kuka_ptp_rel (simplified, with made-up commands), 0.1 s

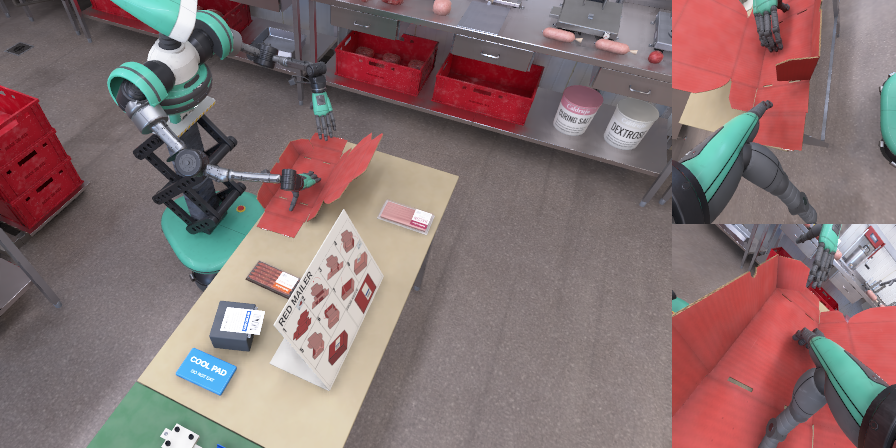R joints 61 17 -45 51 82 -79 -77, 578 -82 797, 0 3 -100, -5 100 3, 96, tips 15 -37 105, 21 130 107, 4 130 108, -13 131 104, -31 124 85. L joints 28 48 -18 105 64 -86 -24, 468 277 855, -15 18 -97, -64 73 24, 96, tips 22 31 114, 27 -144 96, 5 -153 102, -18 -145 98, -38 -123 85. Torso joints 248. Base. Camera 1221 -1162 2119, -27 59 -77, 90 43 1

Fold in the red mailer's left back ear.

R: PTP_REL {A1 -0.16, A2 0.21, A3 0.03, A4 0.47, A5 0.01, A6 -0.01, A7 0.18}
L: PTP_REL {A1 5.81, A2 -3.52, A3 -2.42, A4 -8.73, A5 -1.83, A6 0.60, A7 -2.84}
